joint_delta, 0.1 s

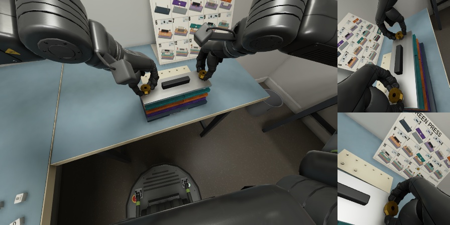R joints 126 60 -91 130 76 -85 71, 460 -210 126, 0 0 -100, 100 -2 0, 28, tips 14 25 124, 24 68 125, 6 68 125, -9 41 58, -22 41 52. L joints 124 34 -91 121 -92 60 -141, 424 -4 123, 0 0 -100, -59 80 0, 27, tips 16 -25 124, 24 -67 125, 6 -68 125, -10 -41 57, -22 -42 51. Torso joints 144. Base. Camera 179 -17 400, 47 -13 -87, -20 -98 5

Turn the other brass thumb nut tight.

R462564530468587633186504t500499500i500502500m500502500r500500500l500500500 L559433467532404623876505t500503500i499497500m500497500r500500500l500500500 B500500500
